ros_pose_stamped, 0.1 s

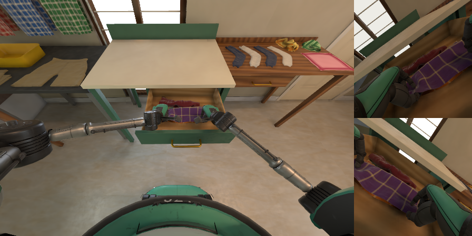R 515 -146 746, 19 11 -98, 98 4 19, 7, tips 15 31 125, 15 62 125, 6 44 74, -10 41 63, -22 40 57. L 518 59 750, 19 -12 -98, -98 4 -19, 6, tips 15 -32 125, 16 -62 126, 6 -44 71, -10 -40 65, -21 -39 59. Base. Head 0 48. Camera 127 0 1295, 58 0 -82, 0 -100 0
right_pose: {position: {x: 0.5150, y: -0.1456, z: 0.7463}, orientation: {x: 0.685, y: 0.720, z: 0.105, w: 0.030}}
right_gripper: {position: 0.0074}
right_thumb: {thumb_x: 0.0150, thumb_y: 0.0306, thumb_z: 0.1246}
right_index: {index_x: 0.0153, index_y: 0.0621, index_z: 0.1255}
right_middle: {middle_x: 0.0064, middle_y: 0.0439, middle_z: 0.0736}
right_ring: {ring_x: -0.0101, ring_y: 0.0409, ring_z: 0.0630}
right_little: {little_x: -0.0216, little_y: 0.0400, little_z: 0.0567}
left_pose: {position: {x: 0.5185, y: 0.0589, z: 0.7499}, orientation: {x: -0.684, y: 0.721, z: -0.107, w: 0.027}}
left_gripper: {position: 0.0062}
left_thumb: {thumb_x: 0.0150, thumb_y: -0.0316, thumb_z: 0.1247}
left_index: {index_x: 0.0155, index_y: -0.0618, index_z: 0.1257}
left_middle: {middle_x: 0.0065, middle_y: -0.0437, middle_z: 0.0707}
left_ring: {ring_x: -0.0096, ring_y: -0.0399, ring_z: 0.0654}
left_little: {little_x: -0.0213, little_y: -0.0391, little_z: 0.0586}
base: {forward: 0.0000, left: 0.0000, turn_left: 0.000}
head: {pan: 0.001, tilt: 0.839}

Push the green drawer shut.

right_pose: {position: {x: 0.5134, y: -0.1456, z: 0.7458}, orientation: {x: 0.687, y: 0.720, z: 0.090, w: 0.014}}
right_gripper: {position: 0.0117}
right_thumb: {thumb_x: 0.0150, thumb_y: 0.0266, thumb_z: 0.1246}
right_index: {index_x: 0.0153, index_y: 0.0671, index_z: 0.1255}
right_middle: {middle_x: 0.0064, middle_y: 0.0439, middle_z: 0.0742}
right_ring: {ring_x: -0.0101, ring_y: 0.0407, ring_z: 0.0642}
right_little: {little_x: -0.0215, little_y: 0.0402, little_z: 0.0580}
left_pose: {position: {x: 0.5149, y: 0.0589, z: 0.7484}, orientation: {x: -0.686, y: 0.722, z: -0.092, w: 0.012}}
left_gripper: {position: 0.0101}
left_thumb: {thumb_x: 0.0150, thumb_y: -0.0276, thumb_z: 0.1247}
left_index: {index_x: 0.0155, index_y: -0.0658, index_z: 0.1257}
left_middle: {middle_x: 0.0065, middle_y: -0.0436, middle_z: 0.0725}
left_ring: {ring_x: -0.0096, ring_y: -0.0400, ring_z: 0.0658}
left_little: {little_x: -0.0213, little_y: -0.0389, little_z: 0.0595}
base: {forward: 0.0000, left: 0.0001, turn_left: 0.000}
